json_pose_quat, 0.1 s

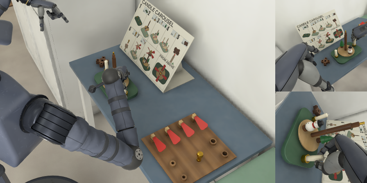R 540 -166 841, 37 -27 -89, 70 71 8, 5, tips 16 32 124, 16 58 126, 7 45 63, -10 43 56, -22 42 51. L 559 212 1029, -15 -40 -90, -74 66 -17, 72, tips 15 12 123, 15 -105 124, 6 -44 74, -10 -40 66, -21 -39 60. Base. Camera -324 -739 1838, 61 36 -71, 50 -87 -1
{"right": {"position": [0.540, -0.166, 0.841], "rotation": [0.230, 0.375, 0.896, -0.053], "gripper": 0.005, "thumb": [0.016, 0.032, 0.124], "index": [0.016, 0.058, 0.126], "middle": [0.007, 0.045, 0.063], "ring": [-0.010, 0.043, 0.056], "little": [-0.022, 0.042, 0.051]}, "left": {"position": [0.559, 0.212, 1.029], "rotation": [0.153, 0.383, -0.897, 0.161], "gripper": 0.072, "thumb": [0.015, 0.012, 0.123], "index": [0.015, -0.105, 0.124], "middle": [0.006, -0.044, 0.074], "ring": [-0.010, -0.040, 0.066], "little": [-0.021, -0.039, 0.060]}, "base": [0.000, 0.000, 0.000]}

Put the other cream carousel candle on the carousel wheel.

{"right": {"position": [0.540, -0.166, 0.840], "gripper": 0.000, "thumb": [0.017, 0.038, 0.123], "index": [0.017, 0.051, 0.124]}, "left": {"position": [0.559, 0.211, 1.027], "gripper": 0.067, "thumb": [0.015, 0.007, 0.125], "index": [0.015, -0.098, 0.126]}}
